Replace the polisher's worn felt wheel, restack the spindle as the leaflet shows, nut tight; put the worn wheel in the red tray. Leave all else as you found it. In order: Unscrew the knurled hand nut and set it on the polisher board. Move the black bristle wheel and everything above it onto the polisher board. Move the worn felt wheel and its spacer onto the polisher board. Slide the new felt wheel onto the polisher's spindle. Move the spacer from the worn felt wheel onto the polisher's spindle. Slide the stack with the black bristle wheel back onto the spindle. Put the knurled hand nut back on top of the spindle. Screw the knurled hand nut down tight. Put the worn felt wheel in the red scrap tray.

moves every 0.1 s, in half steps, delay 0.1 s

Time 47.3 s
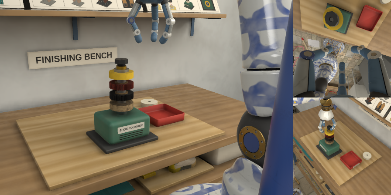C517 R502516440500600499596500528055t500464646i530517647m470517647e539461367

R428510526503596500500
R430518525501586502500
R440524522500572500500
R461526515500548500500
R480522507501526502500
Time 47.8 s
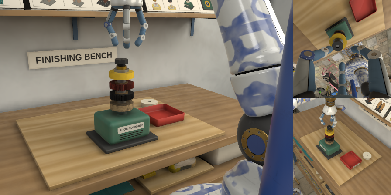C517 R486520446500600499591499458055t500464646i531518647m469518647e528467377

R496512501501512502500
hold
hold
hold
hold
R500510500
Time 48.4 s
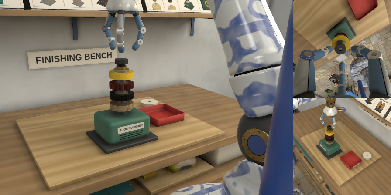C517 R484523447500600500585500447055t500464646i531518647m469518647e527468378

R497520500
R496532501
R494538499
R497534500
R497526500
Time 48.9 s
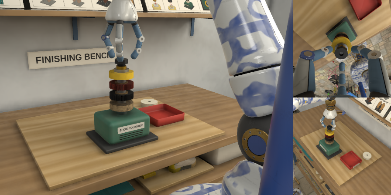C517 R483529447500600500585500447055t500464646i531518647m469518647e526468378

R497514500
hold
R500500500
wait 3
Rt500505500i495497500m505497500
Rt500511500i490494500m510494500
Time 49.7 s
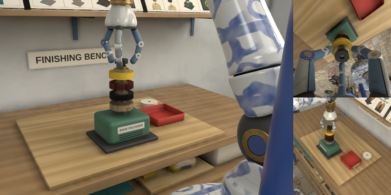C517 R482533447500600500585500447055t500464646i531518647m469518647e526468378

Rt500511500i489494500m511494500
Rt500511500i489494500m511494500
Rt500509501m502499500
Rt500508497i488493494m513493494
Rt500517490i476486485m525486485
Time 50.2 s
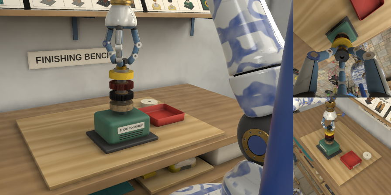C517 R482533447500600500585500447035t500475648i522513648m477513648e526468378

R502502499t500525485i469481477m533481477
R502500499500492500500t500522488i472484481m529484481
R500498500500476500500t500524488i471483480m532483480
R500498500500458500500m532484479
R502498499500444500500i473481481
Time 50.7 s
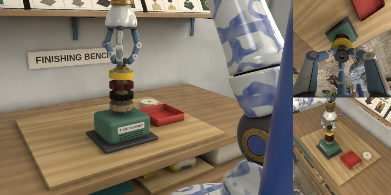C517 R483533447500600500589500453033t500475646i519513646m477510647e526468378

R500498497500428500500i475479481m535487479
R500498497500408500500
R500498497500396500500
R502498499500392500500t500522489i475483484m531487482
R503498500500394500500t500523488i472483482m530485482
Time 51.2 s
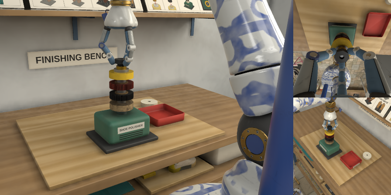C517 R482533447500600500598500522032t500475646i521511646m479512646e528468379

R501498502500394500500t500524487i469483480m530483480
R501498502500394500500m529483481
R501498502500394500500t500524488i469484480
R501498502500394500500
R503498500498394501500
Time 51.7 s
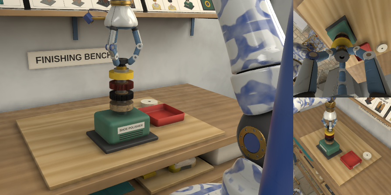C517 R482533447500600500537500593032t500475646i522510646m480513646e530468380

R503498500498394501500
R503498500500394500500
R502500499500394500500
R503500500499396498500i469484480m529482481
R501500502499396498500
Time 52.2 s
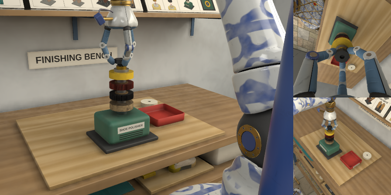C517 R482533447499600500444499583032t500476646i522511646m480513646e533468382

R501500502500394500500e515504514
R503500500500394500500
R503500500499394498500
R503500500499394498500i468484480m528481481
R503500500500394500500
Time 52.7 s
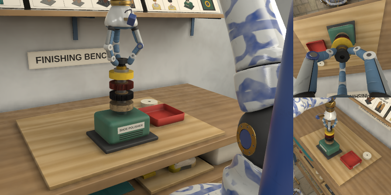C517 R482533447500600500400500502032t500476646i522511646m480513646e536469385

R503500500500394500500
R501500502499394498500
R501500502499394498500
R501500502500396500500
R503500500500396500500
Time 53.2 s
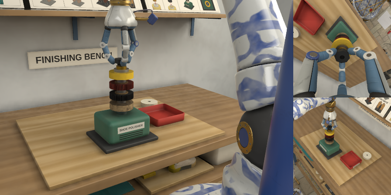C517 R482533447500600500442500418032t500476646i521512646m479512646e539470388

R503502500499394498500
R501502502499416498500e514510517
R501500502500458500500
hold
Ri471482480m531483480
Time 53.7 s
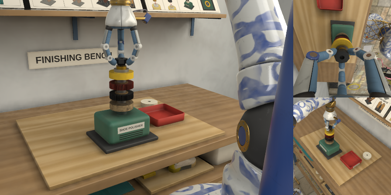C517 R482533447500600500514500401032t500476646i520513646m478512646e542472391

hold
Rt500512495i484490492m517491492
R501502502500502500500t500499500i499500500m500499500
R501500502500504500500i500501500m499500500
R501498502500506500500t500499500i501501500m499500500
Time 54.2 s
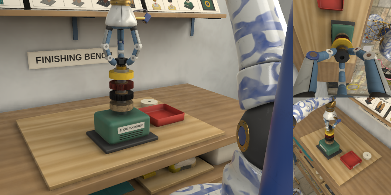C517 R482532447500600500514500401034t500475646i521513646m477513646e542472391

R500496500500514500500t500498500i501501500m499500500
R500498500500524500500t500497500i502501500m499500500
R500498500500542500500t500495501i505502500m496502500
R500500500500562500500i505502500
R500500500500582500500
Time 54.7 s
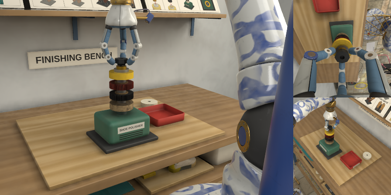C517 R483532447500600500500500400040t500472646i523515647m475514647e541471390

R499498498500600500500t500498500m499501500
R500498500500610500500i501500500
R500500500500612500500
R500500500502612499500
R500498500502612499500
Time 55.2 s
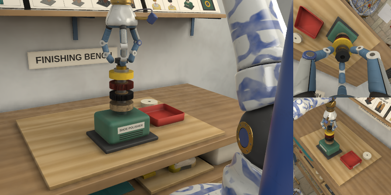C517 R483532447500600500419500441048t500468647i528516647m472516647e538470387

R500498500500612500500
R500500500500614500500
R500500500500614500500
R500498500500612500500
R500498500500612500500
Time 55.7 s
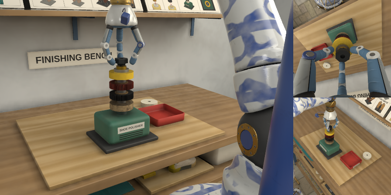C517 R483532447500600500408500540048t500468647i528516647m472516647e534469384

R499500498500612500500
R500500500502612499500
R500500500502612499500
R500500500500614500500
R500500500501614502500
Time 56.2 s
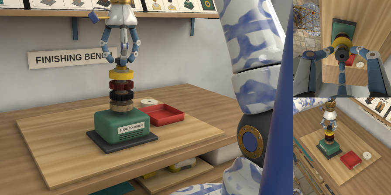C517 R482532447500600500486500599048t500468647i528516647m472516647e531469381

R500498500503612500500
R500498500502612499500
R500500500500612500500
R500500500500612500500
R502498499500612500500e497498495
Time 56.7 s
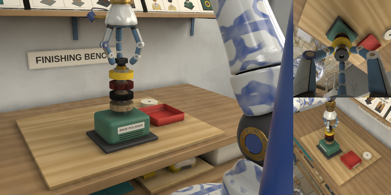C517 R482532447500600500578500562048t500468647i528516647m472516647e528468379

R500500500500614500500
R501500502500614500500
R500500500502612499500
R499498498502588499500
R500498500500544500500
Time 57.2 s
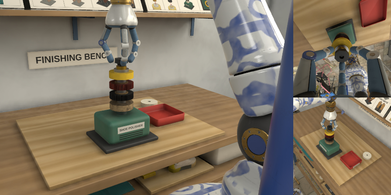C517 R483532447500600500594500465048t500468647i528516647m472516647e526468378

R500500500
hold
hold
Rt500506500i495497500m505497500
R500500500500498500500t500511500i490494500m510494500
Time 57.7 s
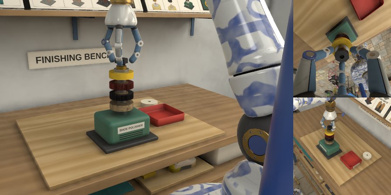C517 R482532447500600500585500447048t500468647i528516647m472516647e526468377

R500500500500494500500t500512500i489494500m511494500
R500500500500486500500t500502499i497498499m504498499
R503500500500468500500t500507496i491495495m510495495
R502500499500446500500t500513493i484490490m517491490
R500500500500422500500t500516493i482488490m521489489
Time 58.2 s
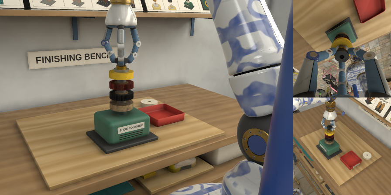C517 R482532447500600500591500458035t500474647i521513647m477512647e526468378

R500498500500402500500
R500498500500394500500i483489491m519490490
R502498499500392500500
R502498499500392500500
R503498500500392500500
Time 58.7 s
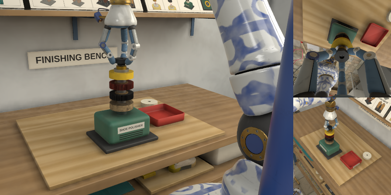C517 R482532447500600500591500541033t500475646i521512646m478512646e528468379

R503498500498392501500
R503498500498392501500
R503498500500392500500
R502498499500392500500
R503498500500392500500e514504512
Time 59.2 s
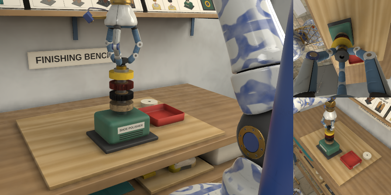C517 R482532447500600500506500600033t500475646i521512646m479512646e531468380

R503498500500392500500
R503498500500392500500
R501500502499392498500
R501500502499392498500
R503500500500392500500
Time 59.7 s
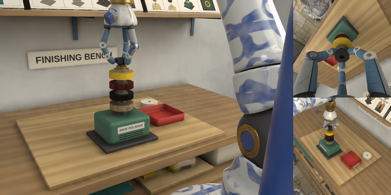C517 R482532447500600500420500560033t500475646i521512646m479512646e534469383

R503500500500392500500
R501500502500392500500
R501500502499392498500
R501500502500392500500
R501500502500392500500e518504515
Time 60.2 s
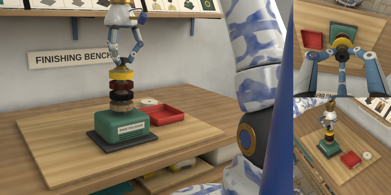C517 R482532447500600500403500476033t500476646i521512646m479512646e536469385

R501500502500392500500
R501500502499392498500
R501500502500392500500
R501500502498392501500
R501500502500400500500i482487490
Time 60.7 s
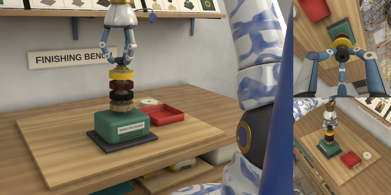C517 R482532447500600500476500403033t500476646i521513646m478513646e540471389

R501500502500436500500
hold
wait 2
Rt500507497i491493496m510494496
R501500502500506500500t500501500i499500500m501500500
R501500502500516500500t500499500i501500500m499500500
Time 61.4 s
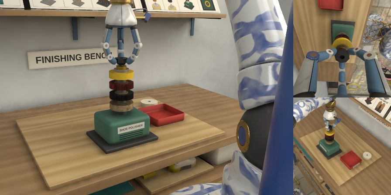C517 R482532447500600500514500401033t500476646i521512646m478512646e542472390

R500498500500528500500t500498500i501501500m499500500
R500498500500548500500t500498500i502501500m499500500
R500498500500568500500t500497500i502501500m498500500
R500500500500588500500t500495500i504503500m496501500
R500500500500600500500i504502500m496501500
